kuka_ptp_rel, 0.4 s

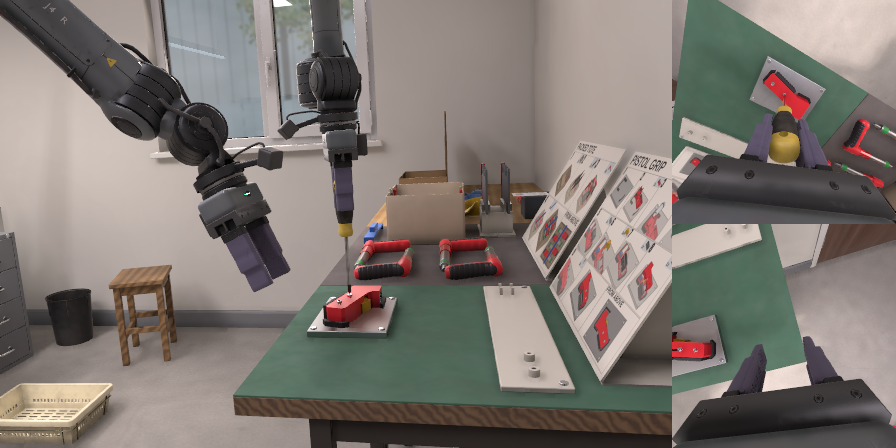R joints -29 56 -43 109 11 -35 -131, 210 -300 158, 41 7 -91, 17 -99 0, 52. L joints -3 10 -68 101 27 -90 74, 201 -40 215, 2 0 -100, -53 85 -1, 33. Torso joints 729. Base. Camera 632 -926 350, -45 88 -17, 90 44 -6

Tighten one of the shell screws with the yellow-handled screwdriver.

R: PTP_REL {A1 -0.08, A2 0.15, A3 0.05, A4 0.18, A5 0.01, A6 -0.07, A7 0.06}
L: PTP_REL {A1 2.45, A2 -1.78, A3 -4.36, A4 -2.44, A5 15.52, A6 -1.41, A7 33.62}
L: GRIP(0.4)
SET_torso({t1 -0.8})
